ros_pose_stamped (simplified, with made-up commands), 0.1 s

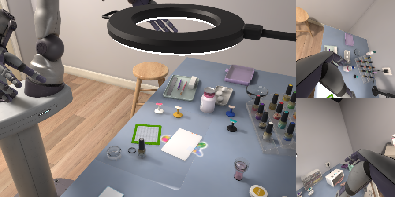R 404 -45 311, 79 37 -49, 56 -77 32, 106, tips 16 -12 136, 28 115 137, 5 116 138, -18 116 134. L 405 504 344, 91 -13 -39, 17 -75 64, 106, tips 17 12 136, 28 -115 137, 6 -116 138, -18 -116 134. Camera 1043 -270 641, -59 61 -53, 72 69 0
right_pose: {position: {x: 0.4038, y: -0.0445, z: 0.3106}, orientation: {x: -0.793, y: -0.341, z: -0.504, w: 0.014}}
right_gripper: {position: 0.1056}
right_thumb: {thumb_x: 0.0164, thumb_y: -0.0121, thumb_z: 0.1357}
right_index: {index_x: 0.0284, index_y: 0.1147, index_z: 0.1373}
right_middle: {middle_x: 0.0055, middle_y: 0.1157, middle_z: 0.1379}
right_ring: {ring_x: -0.0176, ring_y: 0.1158, ring_z: 0.1339}
left_pose: {position: {x: 0.4049, y: 0.5038, z: 0.3437}, orientation: {x: 0.794, y: 0.260, z: 0.493, w: 0.244}}
left_gripper: {position: 0.1056}
left_thumb: {thumb_x: 0.0165, thumb_y: 0.0121, thumb_z: 0.1358}
left_index: {index_x: 0.0284, index_y: -0.1149, index_z: 0.1373}
left_middle: {middle_x: 0.0055, middle_y: -0.1156, middle_z: 0.1378}
left_ring: {ring_x: -0.0176, ring_y: -0.1161, ring_z: 0.1338}

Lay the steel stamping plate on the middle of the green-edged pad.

left_gripper: {position: 0.1045}
left_middle: {middle_x: 0.0055, middle_y: -0.0966, middle_z: 0.1378}
left_ring: {ring_x: -0.0167, ring_y: -0.1061, ring_z: 0.1358}
